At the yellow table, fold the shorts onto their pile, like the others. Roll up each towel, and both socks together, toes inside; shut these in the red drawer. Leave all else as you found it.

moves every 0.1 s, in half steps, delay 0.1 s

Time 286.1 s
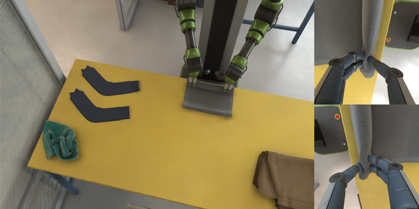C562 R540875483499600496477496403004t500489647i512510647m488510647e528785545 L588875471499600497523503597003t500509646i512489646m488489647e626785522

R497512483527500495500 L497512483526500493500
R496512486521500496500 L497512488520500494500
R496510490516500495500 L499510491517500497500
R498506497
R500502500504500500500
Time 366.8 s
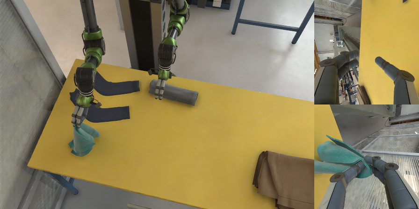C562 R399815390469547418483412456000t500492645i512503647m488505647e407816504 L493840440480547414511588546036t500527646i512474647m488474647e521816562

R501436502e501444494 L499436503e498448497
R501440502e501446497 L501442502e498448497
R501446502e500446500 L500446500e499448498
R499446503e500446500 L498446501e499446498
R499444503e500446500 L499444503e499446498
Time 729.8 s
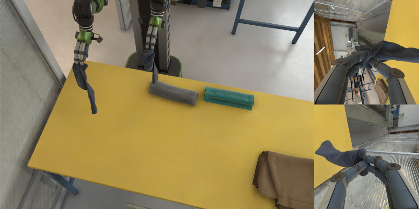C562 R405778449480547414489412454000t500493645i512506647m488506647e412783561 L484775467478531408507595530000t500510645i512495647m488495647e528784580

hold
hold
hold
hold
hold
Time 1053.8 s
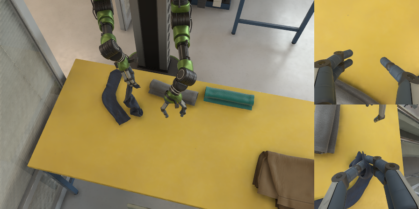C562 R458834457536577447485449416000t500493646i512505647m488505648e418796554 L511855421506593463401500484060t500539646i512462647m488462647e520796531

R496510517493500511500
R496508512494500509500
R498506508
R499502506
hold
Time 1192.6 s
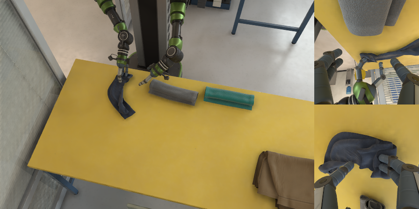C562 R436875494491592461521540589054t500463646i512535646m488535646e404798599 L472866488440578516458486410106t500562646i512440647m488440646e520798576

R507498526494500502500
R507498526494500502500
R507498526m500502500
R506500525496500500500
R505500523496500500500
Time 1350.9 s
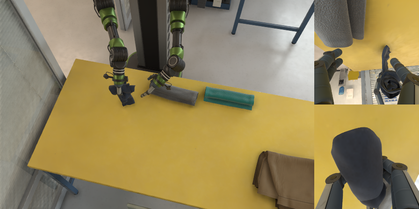C562 R440858459500600495513505599013t500486645i512515646m488516646e418796562 L474866469438578511466486407106t500562645i512439647m488439647e519799562

R501488502
R499488503
R499488503m500498500
R499488503i500499500
R499490503
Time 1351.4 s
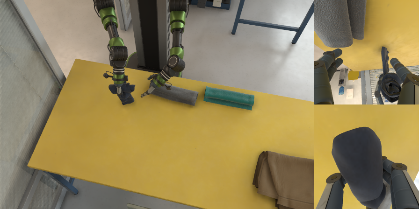C562 R441857459500600495513505599008t500488644i512513645m488514645e418796562 L474866469438578511466486407106t500562645i512439647m488439647e519799562

Rt500501500
hold
Ri500499500
Rt500501500
hold
Rt500502500i500499500m500498500
hold
Ri500499500
Ri500498500
Rt500502499m500498499
B498500500
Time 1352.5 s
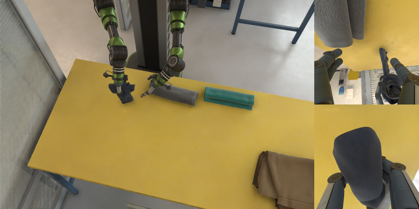C562 R441855459500600495513505599005t500490644i512511646m488513646e418796563 L474866469438578511466486407106t500562645i512439647m488439647e519799562

B497499500
Rm500498500 B495499500
B494498500
Rt500501500 B493498500
B492498500
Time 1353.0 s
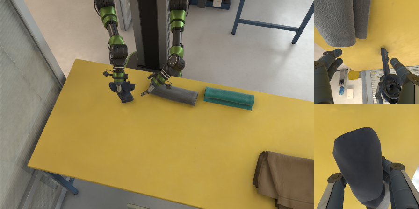C562 R441855462500600495513505599004t500490644i512511646m488512646e418796565 L474866472438578511466486407106t500562645i512439647m488439647e519799565

B491498500
Rm500498499 B490498500
Ri500498499 B490497500
B490497500
Rt500502500 B490498500
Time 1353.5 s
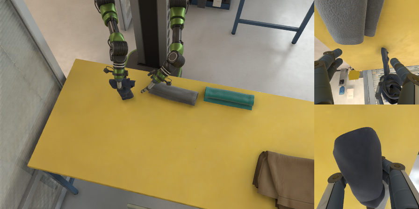C562 R440855467500600495513505599003t500490644i512510646m488511646e418796570 L474866477438578511466486407106t500562645i512439647m488439647e519799569

Ri500499500 B491498500
B492498500
B492498501
Rt500502499i500498500m500498500 B493498500
B495498500
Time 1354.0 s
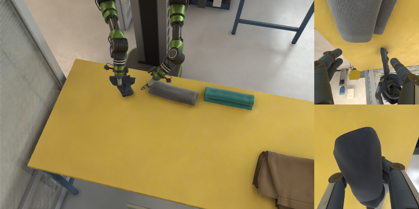C562 R441856472500600495513505599003t500491645i512510646m488511646e418796574 L474866481438578511466486407106t500562645i512439647m488439647e519799574

B496499500
Rm500497499
hold
B499500500
B498499500
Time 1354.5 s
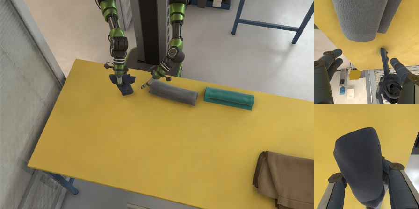C562 R440855473500600495513505599002t500491644i512510646m488511646e418796576 L474866483438578511466486407106t500562645i512439647m488439647e518799576

B496499500
B494499500
B493498500
B492498500
B491498500
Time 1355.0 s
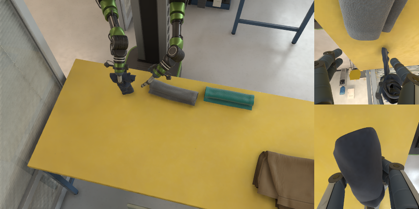C562 R440855477500600495513505599002t500491644i512510646m488511646e418796580 L474866487438578511466486407106t500562645i512439647m488439647e518799579

B491498500
B491497500
B490497500
B490498500
B490498500
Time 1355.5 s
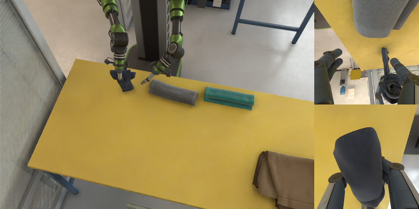C562 R440856481500600495513505599002t500491644i512510646m488511646e418796584 L474866491438578511466486407106t500562645i512439647m488439647e518799584

B491498500
B492498501
B493498501
B494498500
B496499499
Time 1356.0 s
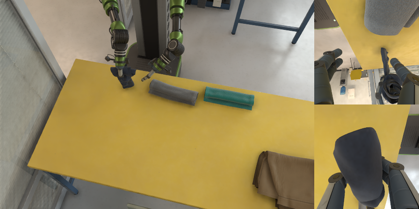C562 R441855486500600495513505599002t500491644i512510646m488511646e418796589 L474866496438578511466486407106t500562645i512439647m488439647e518799588

B498500500
hold
B498499500
B496499500
B494498500
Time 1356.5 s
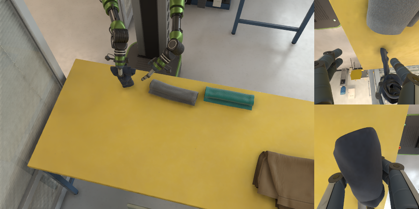C562 R440856487500600495513505599002t500491644i512510646m488511646e418796590 L474866497438578511466486407106t500562645i512439647m488439647e518799590

B493498500
hold
hold
hold
hold
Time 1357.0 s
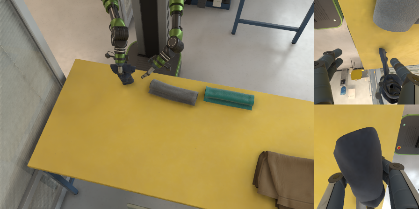C562 R440855490500600494513506599002t500491644i512510646m488511646e418796593 L474866500438578511466486407106t500562645i512439647m488439647e518799592

hold
hold
R500496507
hold
hold
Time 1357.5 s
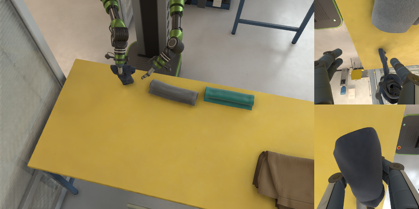C562 R440855489500600495513505599002t500491644i512510646m488511646e418796593 L474866499438578511466486407106t500562645i512439647m488439647e518799592

hold
hold
hold
hold
hold
R498498504 L500498504498502497500t500496500i500503500m500504500
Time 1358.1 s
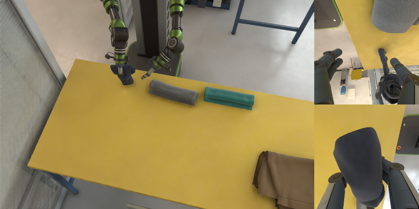C562 R440855489500600495513505599002t500491644i512510646m488511646e418796593 L474866499438578511466486407106t500562645i512439647m488439647e518799592

L502496506497504495500t500488500i500511500m500511500
R495498503 L502496506495506492500t500488500i500511500m500511500
R495498503 L502496506492508491500t500488500i500511500m500511500
R493496504 L501496509491510489500t500488500i500511500m500511500
R492496505500502500500 L502494511490512488500t500488500i500511500m500512500
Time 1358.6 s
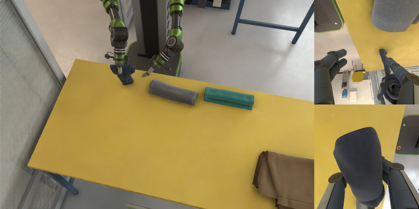C562 R440855490500600495513505599002t500491644i512510646m488511646e418796593 L474866500442580510463485408083t500550646i512450647m488450647e518799593

R490496506 L500494512489516483500t500488500i500512500m500512500
R488496507 L501494513488516481500t500488500i500512500m500512500
R488496507 L501494513485518481500t500488500i500512500m500512500
R488496507498502501500 L504494514485520481500t500489500i500512500m500512500
R486496509 L502494515483522480500t500495500i500505500m500506500
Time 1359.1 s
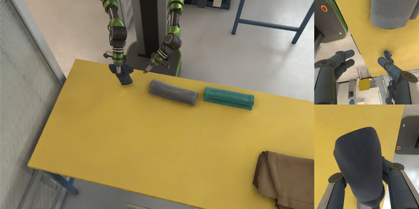C562 R438855490500600495514505599002t500491644i512510646m488511646e417796594 L475865502452587509452483414047t500532646i512467647m488468647e519799596

R486494509 L502494515482524478500t500496500i500506500m500506500
R485494510500502500500 L502494518481526477500t500497499i500502499m500502499
R485494510 L502494518480528475500t500494499i500505499m500504499
R483494511500504500500 L503494519480528475500t500498500i500502500m500502500
R480494510 L504494521480530475500t500497499i500503499m500503499
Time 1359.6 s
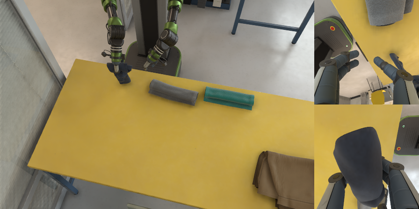C562 R435854492499600494515506599002t500491644i512510646m488511646e416797596 L476864505470595504433482428029t500522645i512476646m488477646e520799600

R480494510 L503496524480532475500t500502500i500500501m500500501
R480494510498502501500 L503496524479532478500
R480494510 L502498522480532480500t500503501
R480496510498502501500 L503498524480530480500
R479496511500504500500 L502498522481530481500
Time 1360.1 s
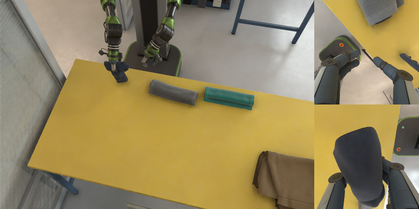C562 R431853493499600494517506598002t500491644i512510646m488511646e415797599 L477864509487599494416486448030t500524645i512477647m488477647e522798605

R480496513 L503498524482530483500
R480496513 L503500524481530486500i500500499
R481496512498502501500 L503500524481530486500
R480496510 L502502525483532487500
R479496511498502501500 L502502525483534487500
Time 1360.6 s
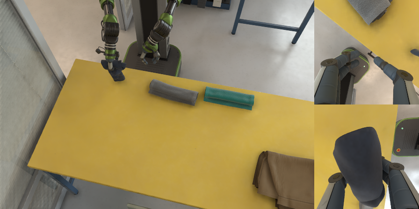C562 R427853495499600494519506598002t500491644i512510646m488511646e414798601 L478864513496599484406491467030t500524646i512477646m488477647e524797609

R477496512500502500500 L498506527484536489500
R477496512500502500500 L498508530484538489500
R477496512500502500500 L495510529485540491500
R477496512498502501500 L493512530486542490500
R477496512498504501500 L491514531486544490500
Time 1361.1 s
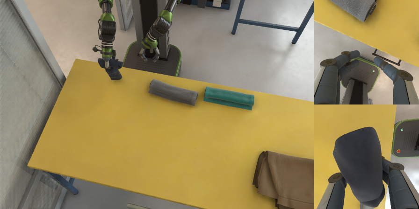C562 R422852497498600493520507598002t500491644i512510646m488511646e413798604 L478865518498596473400497493030t500524646i512477646m488477647e527796614

R477496512 L489516531485546488500
R477496512 L489518531486546490500
R477496512500502500500 L489520531486546490500
R477498512 L486520530486544490500
R479498511498502501500 L485520528486544490500
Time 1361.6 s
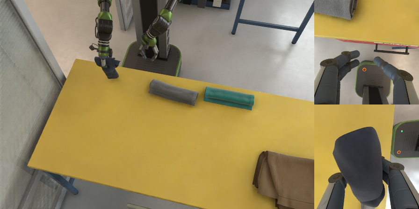C562 R417851499498600493522508597002t500491644i512510646m488511646e412799606 L475869524496593464404506526030t500524646i512477646m488477647e529795616

R481498512 L484520527486542490500
R481498512498502501500 L485522526486540490500
R481498512500502500500 L484522524488538489500
R482498509 L485520521488536489500
R484498508500502500500 L481520519487534487500
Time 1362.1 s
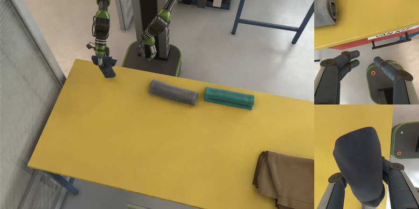C562 R413851501498600492523508597002t500491644i512510646m488511646e411799609 L472873529491590457416517552030t500524646i512477646m488477647e532795616

R485498510 L482522516485532488500
R485498510 L480522517484532486500
R486498509500502500500 L478524518481532486500
R486498509 L477526519480532484500
R489498509500502500500 L474528519479532482500
